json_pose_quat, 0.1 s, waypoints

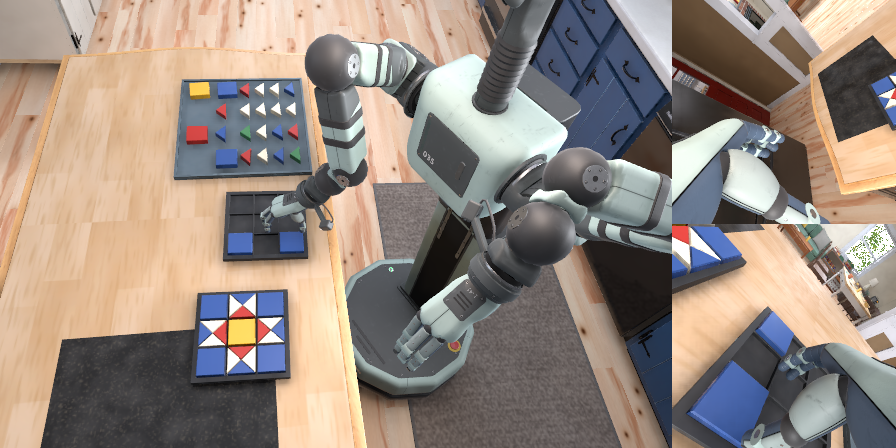R 425 -166 49, 1 1 -100, 80 -61 0, 67, tips 13 -1 105, 20 79 105, 5 79 105, -8 34 55. L 474 284 412, 0 0 -100, -100 0 0, 81, tips 13 10 103, 18 -89 104, 3 -89 105, -11 -90 102. Base. Camera 760 390 1021, -38 -42 -82, -82 57 8
{"right": {"position": [0.425, -0.166, 0.049], "rotation": [0.005, -0.896, -0.444, -0.005], "gripper": 0.067, "thumb": [0.013, -0.001, 0.105], "index": [0.020, 0.079, 0.105], "middle": [0.005, 0.079, 0.105], "ring": [-0.008, 0.034, 0.055]}, "left": {"position": [0.474, 0.284, 0.412], "rotation": [0.000, 0.707, -0.708, -0.003], "gripper": 0.081, "thumb": [0.013, 0.010, 0.103], "index": [0.018, -0.089, 0.104], "middle": [0.003, -0.089, 0.105], "ring": [-0.011, -0.090, 0.102]}, "base": [0.000, 0.000, 0.000]}

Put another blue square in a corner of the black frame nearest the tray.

{"right": {"position": [0.432, -0.244, 0.049], "rotation": [0.004, -0.963, -0.268, -0.005]}, "left": {"position": [0.472, 0.283, 0.417], "rotation": [0.000, 0.707, -0.707, 0.000]}, "base": [0.000, 0.000, 0.001]}
